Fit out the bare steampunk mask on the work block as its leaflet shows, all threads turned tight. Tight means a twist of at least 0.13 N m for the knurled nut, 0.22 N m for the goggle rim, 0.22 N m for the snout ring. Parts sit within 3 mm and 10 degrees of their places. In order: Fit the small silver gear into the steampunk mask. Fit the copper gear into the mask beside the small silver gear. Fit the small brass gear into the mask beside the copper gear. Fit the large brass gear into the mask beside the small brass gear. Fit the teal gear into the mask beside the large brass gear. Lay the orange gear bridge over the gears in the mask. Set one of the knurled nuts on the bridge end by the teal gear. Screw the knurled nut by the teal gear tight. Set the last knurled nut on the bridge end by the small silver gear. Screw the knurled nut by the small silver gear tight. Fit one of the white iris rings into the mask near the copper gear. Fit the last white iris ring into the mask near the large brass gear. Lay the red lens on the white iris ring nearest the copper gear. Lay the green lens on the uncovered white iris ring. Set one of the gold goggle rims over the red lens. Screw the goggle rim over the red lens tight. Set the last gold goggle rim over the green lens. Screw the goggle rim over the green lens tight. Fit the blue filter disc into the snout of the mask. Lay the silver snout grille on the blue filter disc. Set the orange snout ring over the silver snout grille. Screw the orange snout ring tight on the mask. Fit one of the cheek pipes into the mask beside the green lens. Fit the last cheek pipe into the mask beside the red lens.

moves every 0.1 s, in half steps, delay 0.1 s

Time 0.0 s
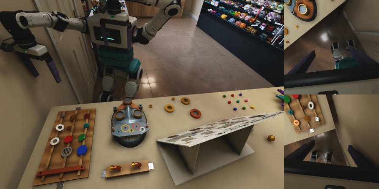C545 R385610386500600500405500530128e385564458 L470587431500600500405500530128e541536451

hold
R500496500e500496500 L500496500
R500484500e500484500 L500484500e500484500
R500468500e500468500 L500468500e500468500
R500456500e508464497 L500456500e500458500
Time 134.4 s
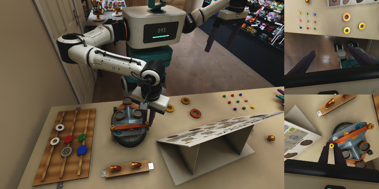C545 R511625332500600500422500562017e443556362 L602577416500600500407500462128e640522479

R500502500500606500500
R500502500500600500510
R500502500500578500508
R500500500500550500500
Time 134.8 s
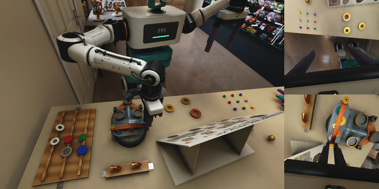C545 R511625332500600500487500599017e443555362 L602577416500600500407500462128e640522479

R500500500500524500500
R500500500500508500500
hold
hold
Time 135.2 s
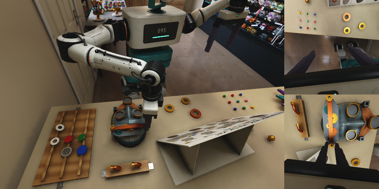C545 R512625332500600500504500600025e443555362 L602577416500600500407500462128e640522479

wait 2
R500500500500474500500e502494500
R500500500500446500500
R500500500500422500500
R500500500500404500500
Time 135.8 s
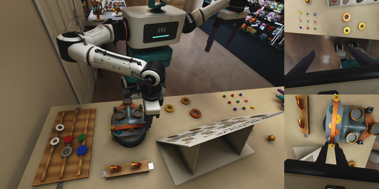C545 R512625332500600500476500597025e443555362 L602577416500600500407500462128e640522479

R500500498500396500500e500502500
R500500500500394500500
R500498500500394500500
R500500500500394500500e500502500
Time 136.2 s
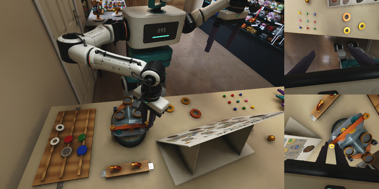C545 R512625332500600500414500551025e443557362 L602577416500600500407500462128e640522480

R500502500500394500500
R500500500500394500500
R500500500500394500500
R500500500500394500500e500500500
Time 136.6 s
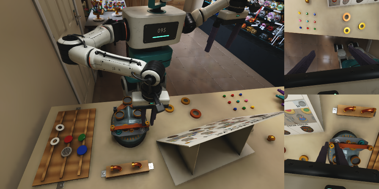C545 R512625332500600500404500472025e442558362 L602577416500600500407500462128e640522479

R500500500500394500500
R500500500500394500500
R500500500500394500500e500500500
R500500500500394500500
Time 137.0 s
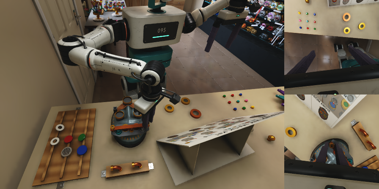C545 R512625332500600500455500411025e442558361 L602577416500600500407500462128e640522479

R500500500500394500500
R500500500500396500500
R500500500500396500500e500500500
R500500500498394500500
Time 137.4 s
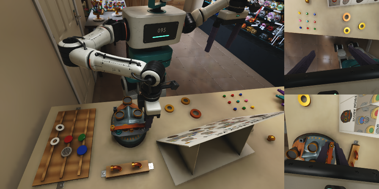C545 R512625332500600501534500406025e443559361 L602577416500600500407500462128e640522479

R500500500498394500500
R500500500500394500500
R500500498500394500500e500500500
R500500500500394500500
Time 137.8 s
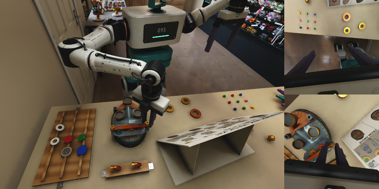C545 R512625332500600500592500460025e442560361 L602577416500600500407500462128e640522479

R500500500500394500500
R500500500500394500500e500500500
R500500500500394500500
R500500500500398500488
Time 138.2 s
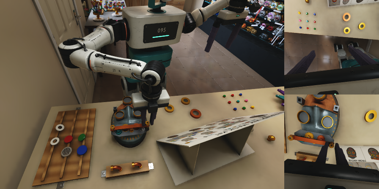C545 R512625332500600500592500540025e442560361 L602577416500600500407500462128e640522479

R500502500500422500500
R500500500500450500500
R500500500500476500500
R500500500
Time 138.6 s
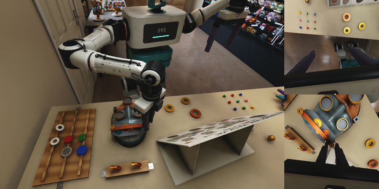C545 R512625332500600500560500580019e442561361 L602577416500600500407500462128e640522479

hold
hold
R500500500500500500495
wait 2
R500500500500524500500e502492500
R500500500500554500500
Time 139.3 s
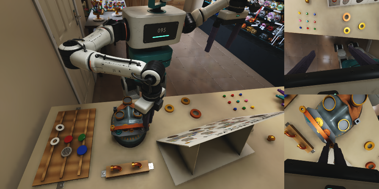C545 R512625332500600500561500579017e442561361 L602577416500600500407500462128e640522479

R500500500500578500500
R500500500500596500500
R500500500500604500500e502494500
R500500500500606500500
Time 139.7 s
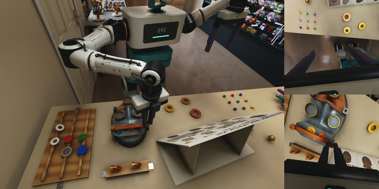C545 R511625332500600500596500527017e443560361 L602577416500600500407500462128e640522479

R500500500500606500500
R500500500500606500500e502494500
R502500500500606500500
R502500500500606500500
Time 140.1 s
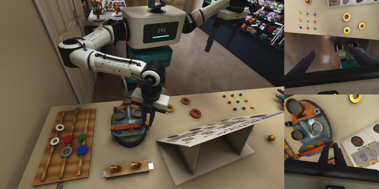C545 R511625332500600500585500448017e443559361 L602577416500600500407500462128e640522479

R502500500500606500500
R502500500500606500500e502494500
R502500500500604500500
R502500500500604500500
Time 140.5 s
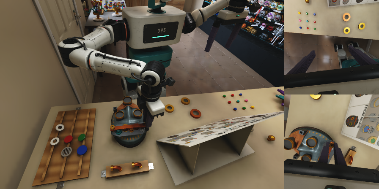C545 R511625332500600500521500402017e443559361 L602577416500600500407500462128e640522479

R502500500500606500500e502494500
R502500500500606500500
R502500500498606500500
R502500500498606500500e502494500
